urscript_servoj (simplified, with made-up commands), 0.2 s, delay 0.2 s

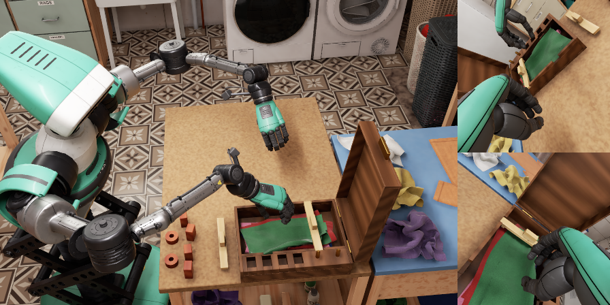R joints 119 29 -106 89 72 -55 54, 645 -37 123, 8 1 -100, 96 26 8, 27, tips 15 26 124, 21 68 126, 4 68 125, -13 69 122, -27 70 109. L joints 103 58 -82 89 110 -61 -51, 608 213 142, 25 1 -97, -29 96 -6, 4, tips 15 -38 125, 21 -56 125, 4 -56 125, -12 -57 121, -27 -59 109. Torso joints 177. Base. Camera 716 -871 1171, -16 70 -70, 98 18 -4
right: servoj([2.0806, 0.5104, -1.8444, 1.5529, 1.2552, -0.9578, 0.9434])
right: rq_move(183)
right: set_thumb([0.015, 0.026, 0.124])
right: set_index([0.021, 0.068, 0.126])
right: set_middle([0.004, 0.068, 0.125])
right: set_ring([-0.013, 0.069, 0.122])
right: set_little([-0.027, 0.070, 0.109])
left: servoj([1.7999, 1.0141, -1.4251, 1.5465, 1.9208, -1.0680, -0.8865])
left: rq_move(245)
left: set_thumb([0.015, -0.038, 0.125])
left: set_index([0.021, -0.056, 0.125])
left: set_middle([0.004, -0.056, 0.125])
left: set_ring([-0.012, -0.057, 0.121])
left: set_little([-0.027, -0.059, 0.109])
set_torso([0.177])
set_base([0.000, 0.000, 0.0000])

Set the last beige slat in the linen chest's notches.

right: servoj([2.1582, 0.7033, -1.8778, 1.9137, 1.1683, -1.0233, 1.1168])
right: set_little([-0.027, 0.071, 0.109])
left: servoj([1.8014, 1.0132, -1.4250, 1.5461, 1.9197, -1.0691, -0.8853])
left: set_thumb([0.015, -0.037, 0.125])
left: set_index([0.021, -0.057, 0.125])
left: set_middle([0.004, -0.057, 0.125])
left: set_ring([-0.012, -0.057, 0.122])
left: set_little([-0.027, -0.060, 0.109])
set_base([0.000, 0.000, 0.0002])
